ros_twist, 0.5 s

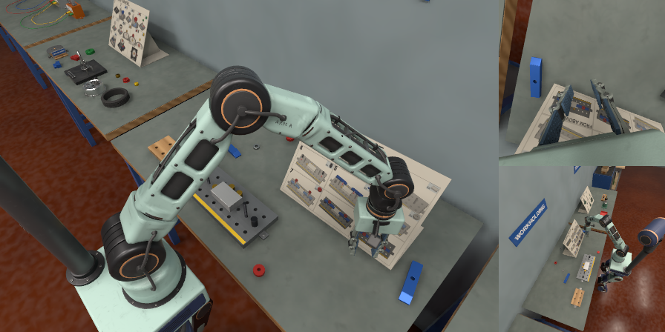R 475 -285 96, -1 0 -100, -63 78 1, 44. Base. Camera 13 -418 869, 43 54 -73, 73 -68 -7

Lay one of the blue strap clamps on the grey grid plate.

twist: {linear: {x: 0.079, y: -0.193, z: -0.038}, angular: {x: 0.01, y: 0.00, z: -0.62}}
gripper: {position: 0.044}
cmd_vel: {linear: {x: 0.000, y: 0.000}, angular: {z: 0.000}}
